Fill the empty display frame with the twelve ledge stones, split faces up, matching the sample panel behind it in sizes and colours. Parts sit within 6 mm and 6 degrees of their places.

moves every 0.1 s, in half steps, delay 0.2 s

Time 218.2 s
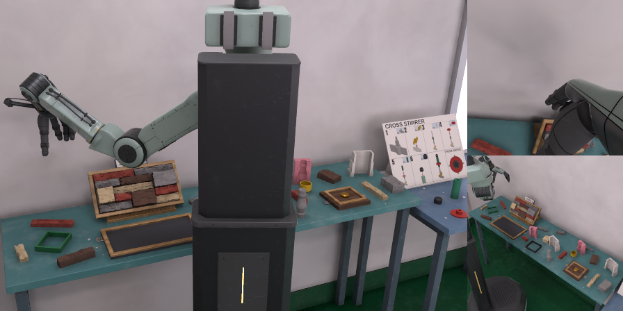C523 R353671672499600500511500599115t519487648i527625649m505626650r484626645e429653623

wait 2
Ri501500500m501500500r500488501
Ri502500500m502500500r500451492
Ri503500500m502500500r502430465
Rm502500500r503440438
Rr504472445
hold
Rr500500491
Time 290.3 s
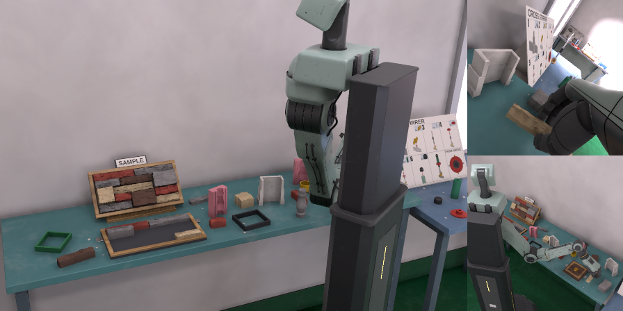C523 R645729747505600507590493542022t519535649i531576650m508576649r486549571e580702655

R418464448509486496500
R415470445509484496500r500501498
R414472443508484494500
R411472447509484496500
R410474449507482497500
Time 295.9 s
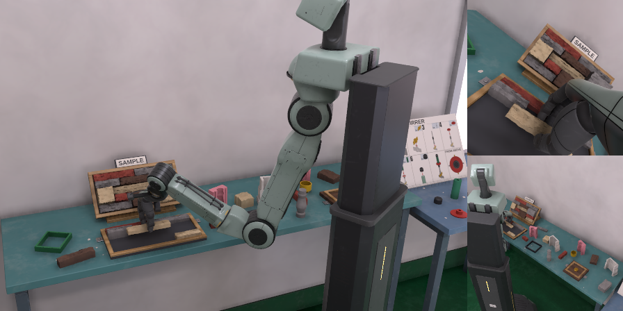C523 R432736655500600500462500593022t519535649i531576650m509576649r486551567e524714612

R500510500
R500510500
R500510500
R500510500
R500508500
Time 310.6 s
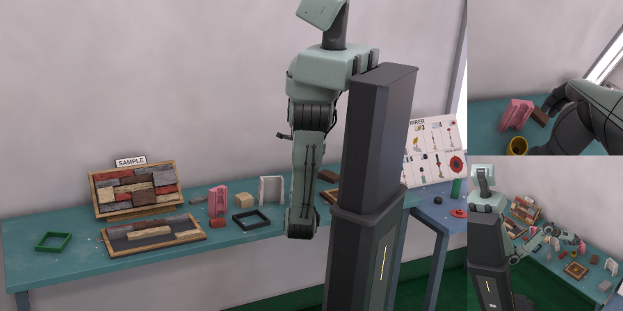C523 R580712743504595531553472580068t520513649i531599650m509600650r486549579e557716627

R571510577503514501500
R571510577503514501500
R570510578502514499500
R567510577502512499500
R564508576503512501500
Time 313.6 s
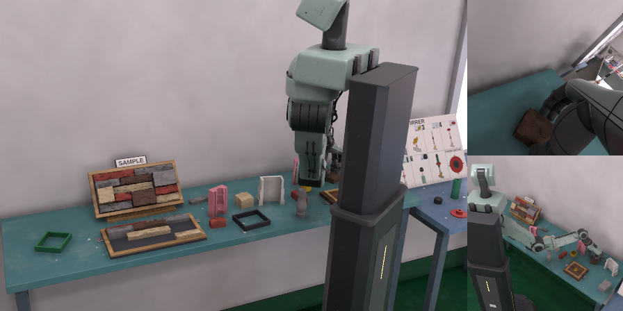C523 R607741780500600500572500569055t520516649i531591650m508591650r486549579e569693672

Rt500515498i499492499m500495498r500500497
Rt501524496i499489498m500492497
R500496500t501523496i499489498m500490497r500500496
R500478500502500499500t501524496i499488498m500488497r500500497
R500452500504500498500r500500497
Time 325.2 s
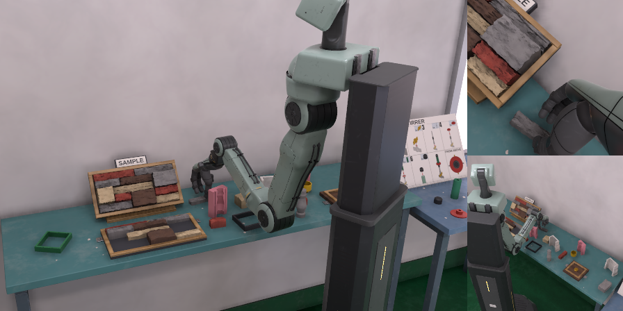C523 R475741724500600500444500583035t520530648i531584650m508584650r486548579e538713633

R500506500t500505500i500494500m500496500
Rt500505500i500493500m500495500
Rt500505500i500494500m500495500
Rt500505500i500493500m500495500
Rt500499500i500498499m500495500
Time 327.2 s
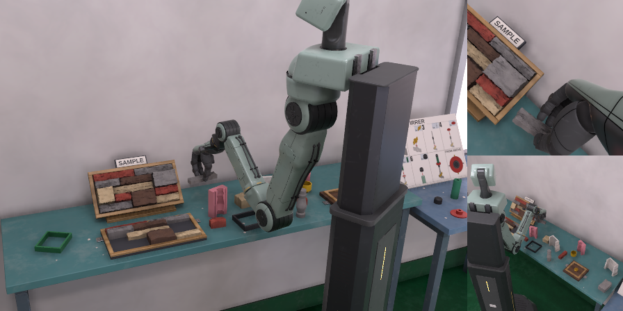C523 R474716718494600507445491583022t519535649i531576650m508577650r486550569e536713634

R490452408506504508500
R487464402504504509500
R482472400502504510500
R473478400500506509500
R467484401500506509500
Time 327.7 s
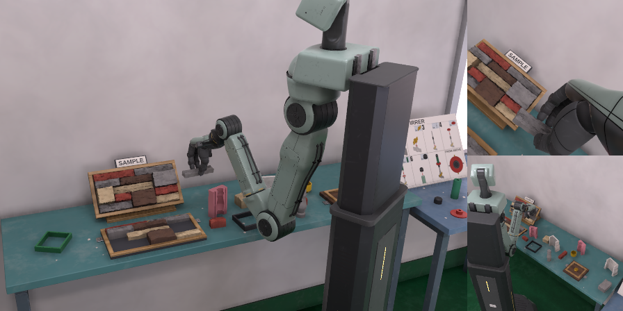C523 R471701695487598513450482584022t519535649i531576650m508577650r486552567e537715625

R458490405499504512500
R451496408496504511500
R444500414497506508500
R440504418496506506500
R432508421496504502500
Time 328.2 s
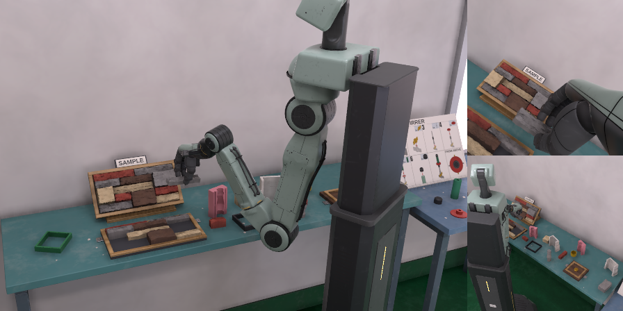C523 R460698668478596514457477587022t519535649i531576650m508577650r486552567e539717614

R428512426497504499500
R423518430497504495500
R419522436497506488500
R417530441496506486500
R420540447498504486500
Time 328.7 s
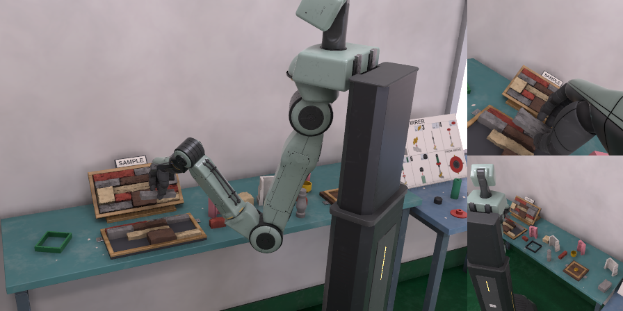C523 R440702647480597514461479590022t519535649i531576650m508577650r486552567e529715609

R432558454499504487500
R445574464498502490500
R465582477499500494500
R481582487499500498500
R493570494
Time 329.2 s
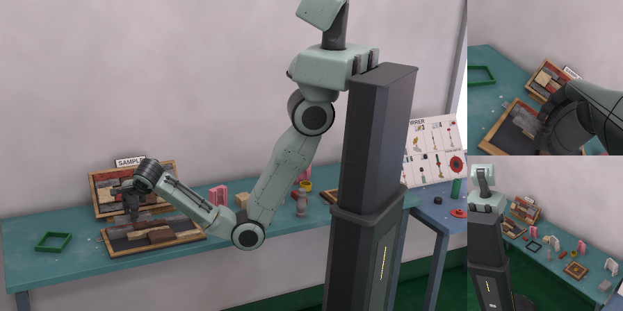C523 R421718634494599513463485592022t519535649i531576650m508577650r486552567e514710604

R500552500498500501500
R501528502
hold
hold
hold
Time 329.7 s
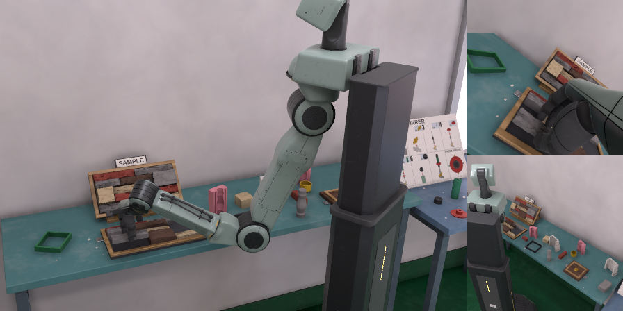C523 R419732633494599513463486592022t519535649i531576650m508577650r486552567e518711604

hold
R501500502
R500502504491500495500
R497506508483498492500
R495508509481498491500
R499508507486498493500
R501508502
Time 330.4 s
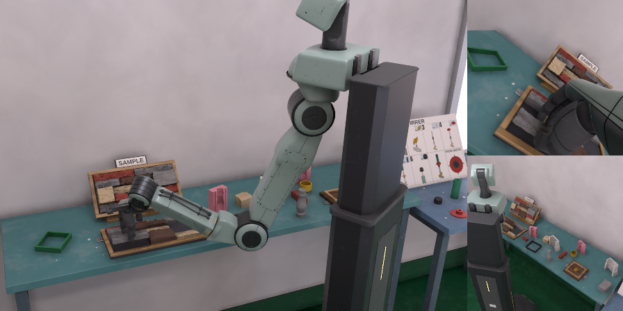C523 R419733634497600506462493592022t519535649i531576650m508577650r486552567e516711605

R502510499
R502510499
R503510501
R501510502
R500510500t504523493
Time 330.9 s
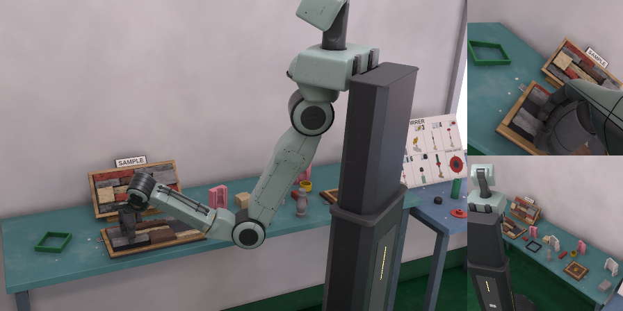C523 R419736634500600500461500592022t519535649i531576650m508577650r486552567e515710607

R500510500
R500510500
R500510500
R502510499
R503508496
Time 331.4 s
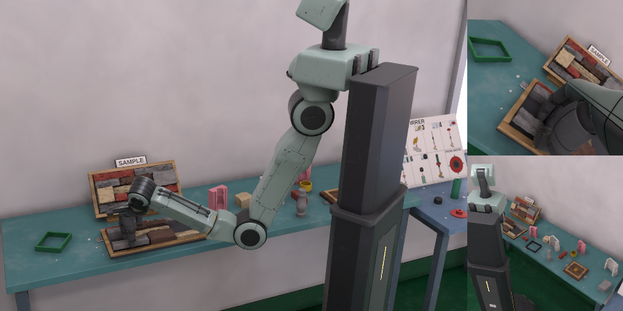C523 R420739635500600500462500592022t520535649i531576650m508576650r486552567e516711607

R502506495
hold
hold
hold
R502504499t502512497i499493498m500494498
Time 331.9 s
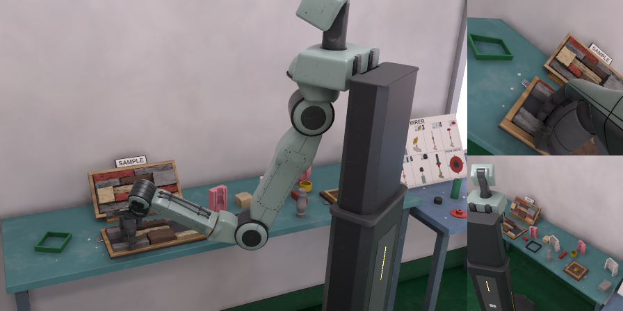C523 R420740634500600500462500592022t520535649i531576650m508577650r486552567e517711606

R502506499t501500500i500499500m500499500
Rt500499500i500501500m500501500
Rt500499500
Rt500498500i500500499m500500499
R502500499t500499500
R502476499502500504500t500495500i500502499m500502499
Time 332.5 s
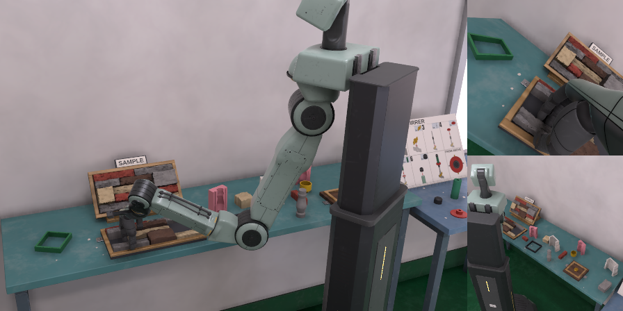C523 R420740634500600500462500592025t520535648i531579651m508579650r486552567e517711606

R507444501502500510500t500492500i499508500m500507500r500498504
R527424510505500515500t500490500i500510500m500510500r500498506
R547420520506500517500t500490500i500511500m500511500r500499506
R567430530508500518500t500490500i500510500m500510500r500499507
R584446538510498517500t500489500i500510500m500511500r500499506
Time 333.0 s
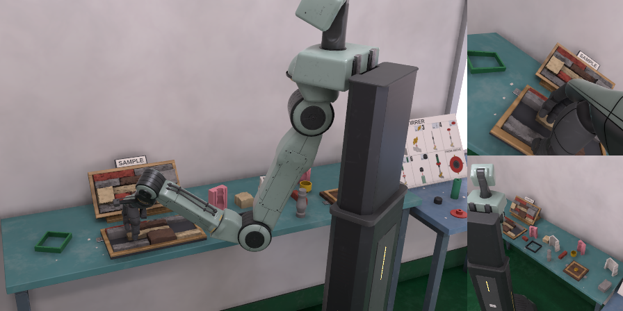C523 R424728635491600502462494592042t520525648i531587650m508587650r486550572e520712606

R591456544509498515500i500508500r500498505
R591460548508500512500
R587468554506500508500
R582474563507498506500r500500501
R575482571506498499500
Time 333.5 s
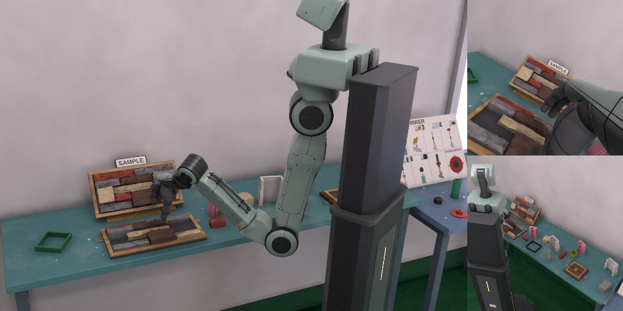C523 R446713647476597510462482591067t520513648i531599650m508599650r486548579e540717607

R570490578506500493500
R563496583505500491500
R561498584504500489500
R563500583507500490500
R567500581510498493500
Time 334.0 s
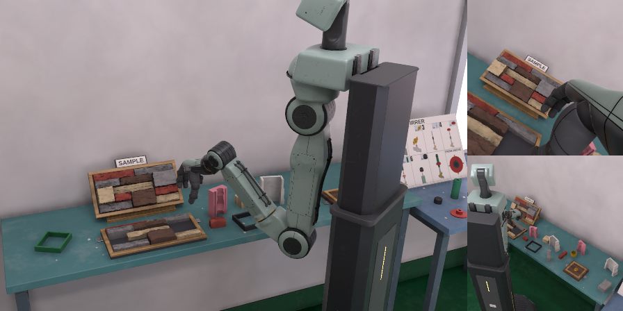C523 R466710668479597513460479589067t520513648i531600650m508599650r486548580e552718607

R567500577511498495500
R566500575512500497500
R566502575513500499500
R566504575510500498500
R565506578509500496500
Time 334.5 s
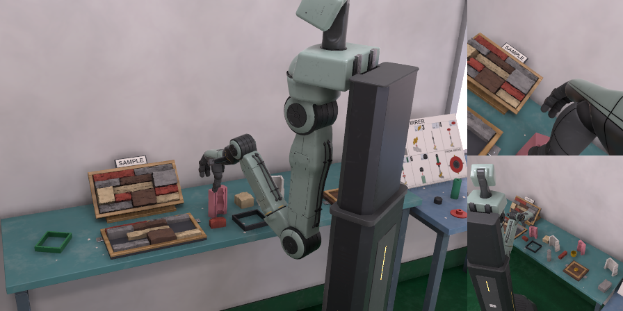C523 R485710691483596521457474586067t520513648i531600650m508599650r486548580e555718606

R564508580509500496500
R564510580509500496500
R564510580508498494500
R555510571506498493500
R545508558504500494500
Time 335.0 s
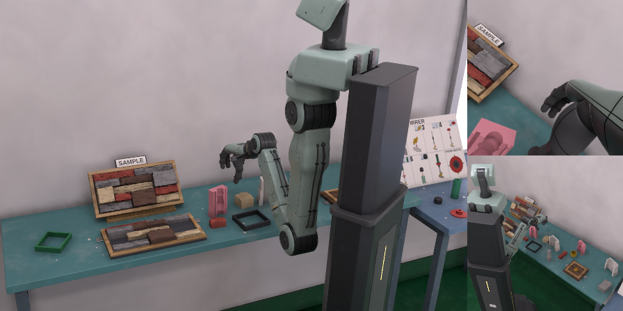C523 R503712713486595528455469583067t520513648i531600650m508599650r486548580e554718608

R528506536
R510502513
hold
hold
R501516493491500495500
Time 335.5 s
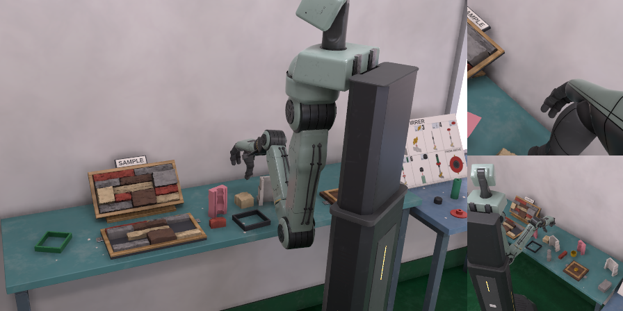C523 R512714724489595530453468583067t520513648i531600650m508599650r486548580e552718616

R506534489478500490500
R507546488471498489500
R507552488468498488500
R508562485471498489500
R506566489479498492500
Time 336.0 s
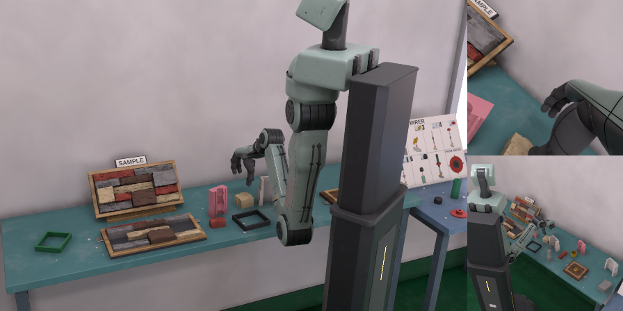C523 R513722721495599513451486586067t520513648i531600650m508599650r486548580e552717619

R504558494489500496500
R501542497t500501500i500498500m500499500
R500526500
R500512500500500500500t500502500
R500506500t500506500i500496500m500496500
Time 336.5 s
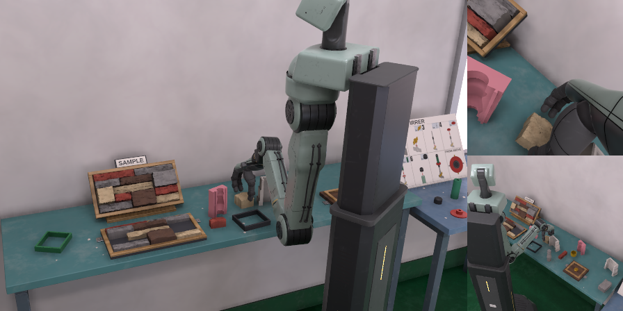C523 R515737718500600500450500587067t520513648i531599650m508599650r486548580e551717619

Ri500495500m500495500
Ri500495500m500495500
Rt500504500i500495500m500495500
R500500500t500499500i500495500m500495500
Ri499500500m500495500
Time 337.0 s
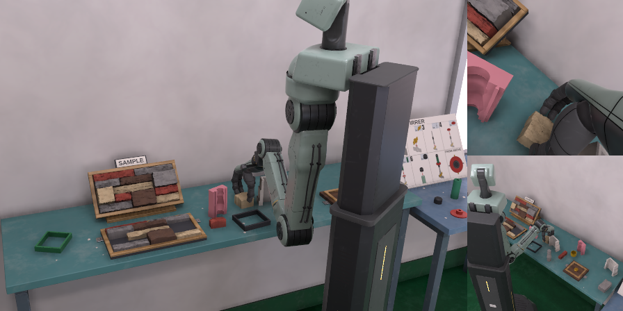C523 R515738718500600500450500587056t520518648i531593650m508594650r486548580e552717619

Rt500505500i500498500m500499500r500500499
Rt501516498i499495499m500497499r500500497
Rt501524496i499490498m500493497r500500496
Rt501523496i499489498m500490497
R500496500t501523496i499487498m500488497r500500497
R500478500503500501500r500500497
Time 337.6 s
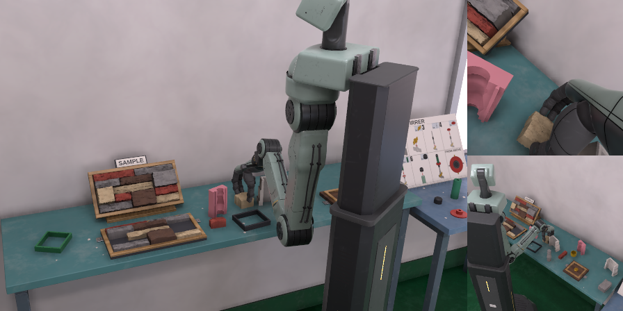C523 R515738718500600500450500587052t520520648i530591650m508591650r486548577e552717619

R497456499505500502500t502523496r500500497
R490434498511500504500r500501497
R478420499514500507500r500501497
R456418501518500509500
R436426501519500513500r500501497
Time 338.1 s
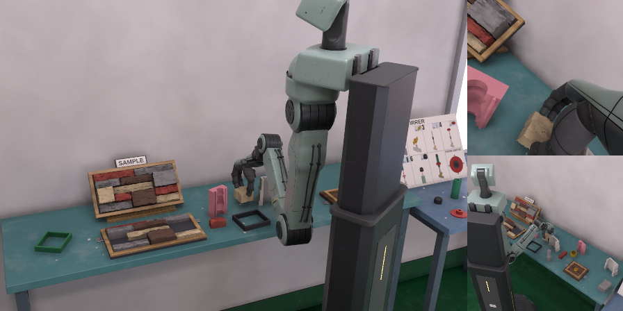C523 R514730718498600505450495587051t520520648i530590650m509590649r486549573e551717620

R422440499521502517500
R413450499522502518500
R410460491519500518500r500502498
R408464483517500517500
R409470472512500516500
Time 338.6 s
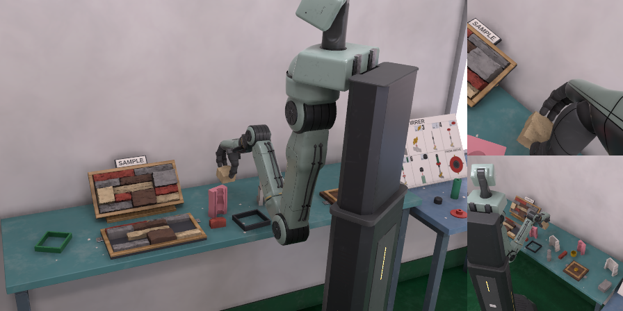C523 R495711719486596523453473584051t520520648i530590650m509590649r486550569e548717621

R411476460507500514500
R415484449503500512500
R419490441499500512500
R423494434496500511500
R428498430493498508500
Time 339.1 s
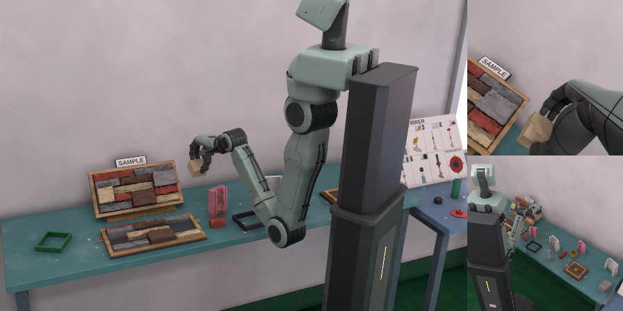C523 R469703711474591533458459581051t520520648i530590650m509590649r486552567e545717618

R430498427493498508500
R434498425493500508500
R437500421490500507500
R440500418490498507500
R443498416492498506500
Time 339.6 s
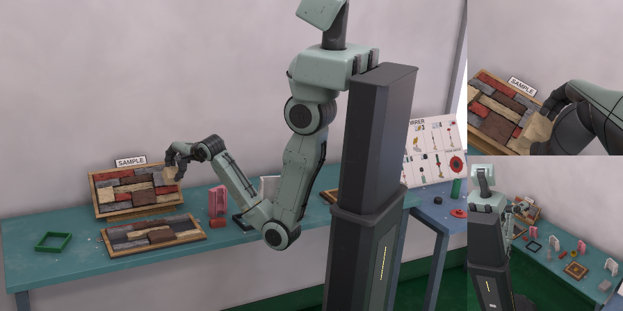C523 R449703691467590528462460584051t520520648i530590650m509590649r486552567e540717615

R447500414491498504500t503524495
R445504415491500500500
R443510416491500495500
R439518421490500489500
R436528424492502482500
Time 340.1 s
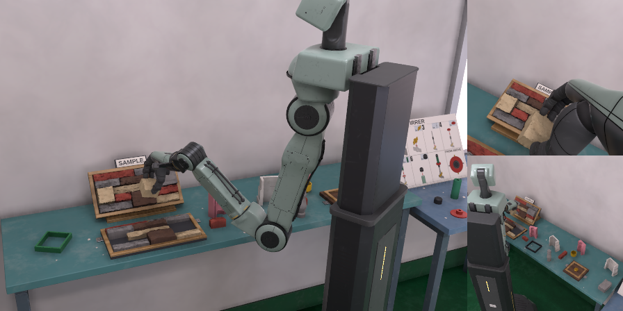C523 R432703667463591520464466587051t520520648i530590650m509590649r486552567e533716612

R436536429493502475500
R436544435493502470500
R443552445495504471500
R454558458496502478500
R472554473496500486500
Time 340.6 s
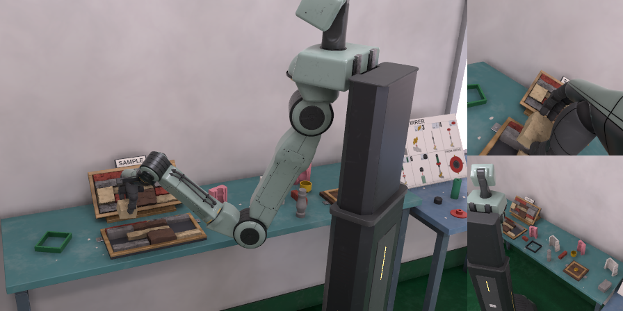C523 R415713646482597515460479589051t520520648i530590650m509590649r486552567e514710608

R490542487497500495500
R499522498
hold
hold
R500498500
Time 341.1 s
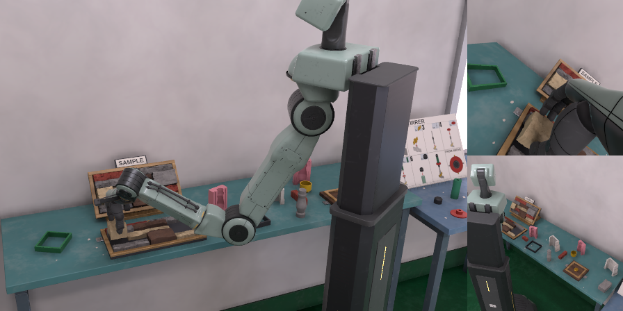C523 R409726639495599513460486590051t521520648i530591650m509590649r486552567e508707606

R500500500
R500502504494500496500
R497506508487500495500
R495506509484500494500
R497506508486500493500
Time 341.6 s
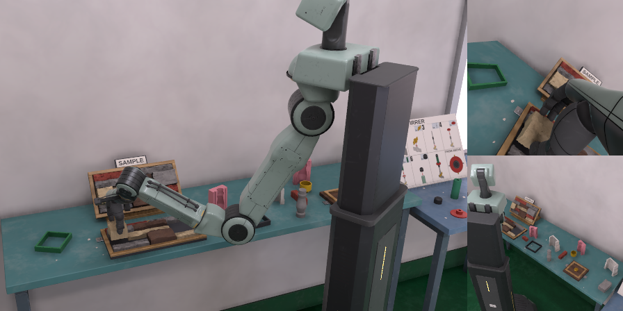C523 R409727639496599509459490591051t521520648i530591650m509590649r486552567e507707606

R498506505489500496500
R501508502
R499506503
R499508503
R498508505
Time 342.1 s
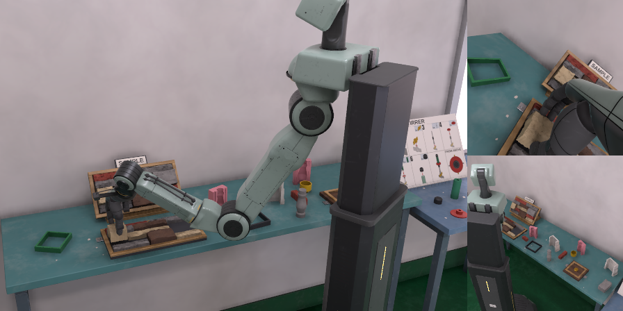C523 R408729641500600500459500591051t521520648i530591650m509590649r486552567e504705609

R500508504
R498508501
R500508500
R503508501
R503510501
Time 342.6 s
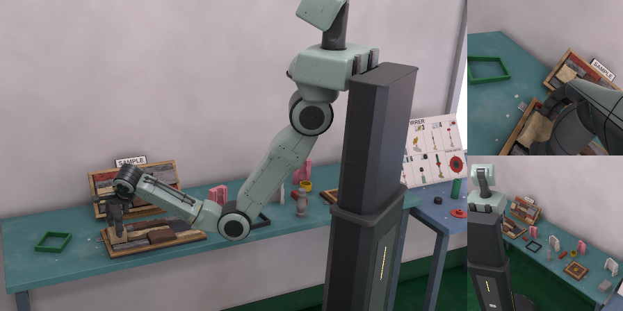C523 R408732641500600500459500591051t521520648i530591650m509590649r486552567e505705610

R502510499
R502508499
R500504500t501524496m499490498
hold
R500500500
